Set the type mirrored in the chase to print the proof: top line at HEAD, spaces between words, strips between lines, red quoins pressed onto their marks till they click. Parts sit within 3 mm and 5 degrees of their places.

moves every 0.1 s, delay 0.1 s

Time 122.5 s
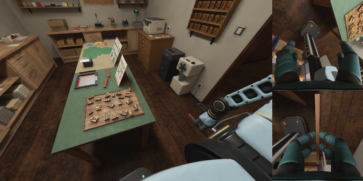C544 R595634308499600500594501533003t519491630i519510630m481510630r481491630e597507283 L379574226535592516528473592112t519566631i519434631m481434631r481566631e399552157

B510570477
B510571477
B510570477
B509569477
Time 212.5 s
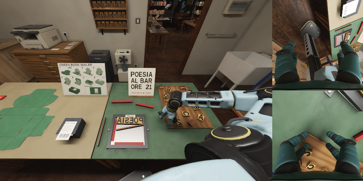C544 R553644325499600500443500582046t519469631i519531631m481531631r481469631e609555291 L379574226536592516528473592112t519566631i519434631m481434631r481566631e396552156

R591499512500487500500
R592500512500486500500e504470477
R592501512500486499500
R591503512500486499500
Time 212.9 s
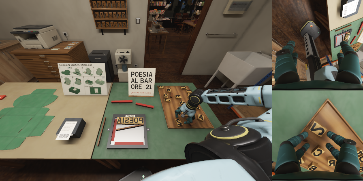C544 R583644329499600500431499573046t519469631i519531631m481531631r481469631e612539281 L379574226536592516528473592112t519566631i519434631m481434631r481566631e396552156

R588505511500486499500
R582507510500487499500
R564507508501490499500
R545507505501493499500
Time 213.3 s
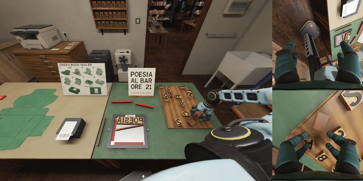C544 R612645333499600500421499561046t519469631i519531631m481531631r481469631e613537278 L379574226536592516528473592112t519566631i519434631m481434631r481566631e396552156

R524504502
R510502500500498499500
hold
hold
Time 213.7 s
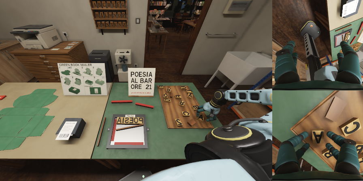C544 R620647334499600500418499558046t519469631i519531631m481531631r481469631e613540278 L379574226536592516528473592112t519566631i519434631m481434631r481566631e395552156

hold
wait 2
R499500500
R498500500
hold
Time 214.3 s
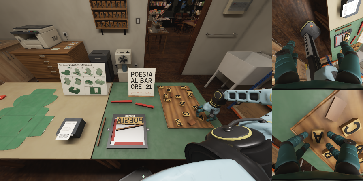C544 R620647334500600500418500558046t519469631i519531631m481531631r481469631e613540279 L379574226536592516528473592112t519566631i519434631m481434631r481566631e395552156

hold
hold
R501507500500499500500
R502514502
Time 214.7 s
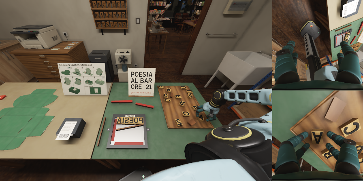C544 R620647334500600500418500558046t519469631i519531631m481531631r481469631e613540279 L379574226536592516528473592112t519566631i519434631m481434631r481566631e396552156

R502518502
R501517501t500504500i500495500m500495500r500505500
R500513500
R499509499t500504500r500505500
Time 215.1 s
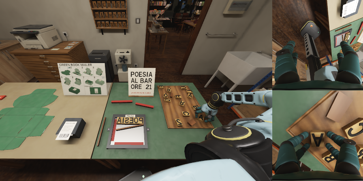C544 R620652335500600500418500557042t519471631i519529631m481529631r481471631e613543281 L379574226536592516528473592112t519566631i519434631m481434631r481566631e395552156

R500505499t500504500i500495500m500495500r500505500
Rt500504500i500495500m500495500r500505500
Rt500504500i500499500m500501500r500500501
Rt500502500i500495499m500495499r500505499
Rt500505499i500489497m500489497r500511497
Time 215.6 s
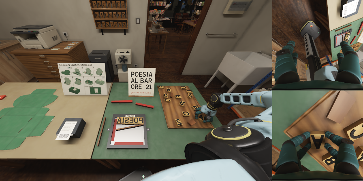C544 R620654335500600500418500557035t519475631i519526631m481527631r481474632e613545282 L379574226536592516528473592112t519566631i519434631m481434631r481566631e396552156

Rt500508497i500484495m500483495r500516494
R500497500m500485496r500515496
R500491500t500508498i500486496r500514496
R500483500
R500475499
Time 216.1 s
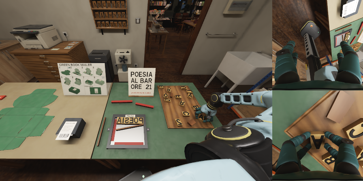C544 R620653335500600500418500557033t519475630i519524631m481525631r481476631e612544282 L379574226536592516528473592112t519566631i519434631m481434631r481566631e395552156

R495475498500499500500
R487480496500498500500
R468486493500495500500
R446490488500492500500
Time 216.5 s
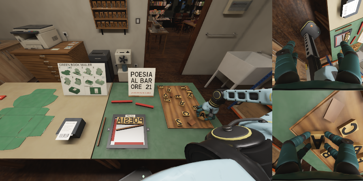C544 R618646334500600500417500556033t519475630i519524631m481525631r481476631e613539279 L379574226535592516528473592112t519566631i519434631m481434631r481566631e395552156

R428492485500490500500
R419496482500489501500
R416498482500488501500
R415499481499488501500
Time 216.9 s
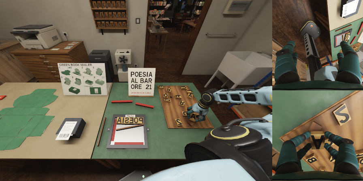C544 R596643330501600500411500546033t519475630i519524631m481525631r481476631e612535277 L379574226535592516528473592112t519566631i519434631m481434631r481566631e396552156

R415499482499487501500
R415500481500488501500
R416500482500488501500
R416500482500488501500
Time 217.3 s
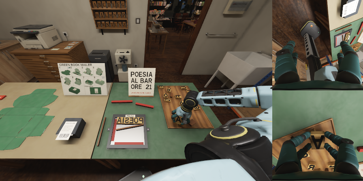C544 R567643324501600500406501533033t519475630i519524631m481525631r481476631e612540282 L379574226535592516528473592112t519566631i519434631m481434631r481566631e396552156

R416499482500488501500
R416499482500488501500
R416500482500488501500e464569536
R416502482500488501500e452567537
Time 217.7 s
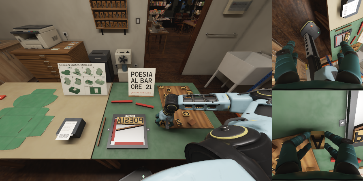C544 R539643318500600500402500520033t519475630i519524631m481525631r481476631e608558292 L379574226535592516528473592112t519566631i519434631m481434631r481566631e396552156

R417504482501488500500
R420507482501488501500
R432507484501490501500
R449506488500492501500
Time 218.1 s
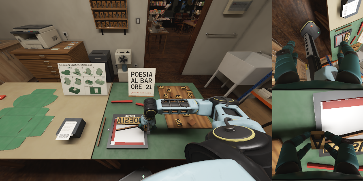C544 R512645313500600500400500507033t519475630i519524631m481525631r481476631e590580304 L379574226535592516528473592112t519566631i519434631m481434631r481566631e396552156

R469504492
R486502496
hold
hold
